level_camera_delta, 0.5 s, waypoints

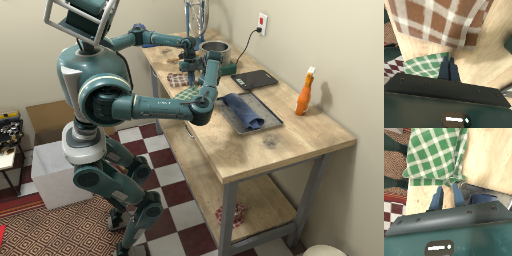R 60 691 1170, -12 95 28, 68 -13 73, 24. L -9 738 1352, 7 98 -19, 94 0 35, 2. Base. Camera 1647, -1 61 79, 100 1 0

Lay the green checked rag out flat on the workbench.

R505504515504439481500 L500500500500500500501
